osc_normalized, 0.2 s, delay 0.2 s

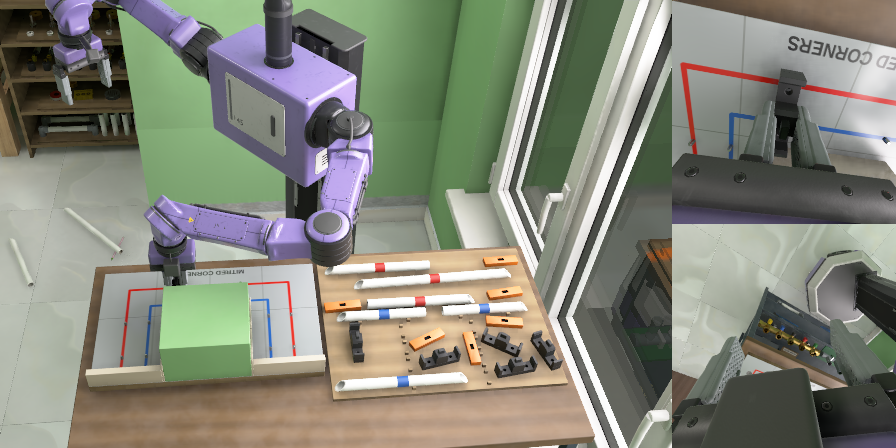R 384 -289 332, 0 0 -100, -100 0 0, 94. L 487 116 57, 0 -1 -100, -75 66 -1, 21. Base. Camera 1127 1106 1349, -55 -47 -69, -67 74 4

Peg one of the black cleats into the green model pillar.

[0.000, 0.000, 0.000, 0.000, 0.000, 0.000, -1.00, 0.002, 0.001, -0.018, 0.000, 0.000, 0.000, 1.00, 0.000, 0.000, 0.000]
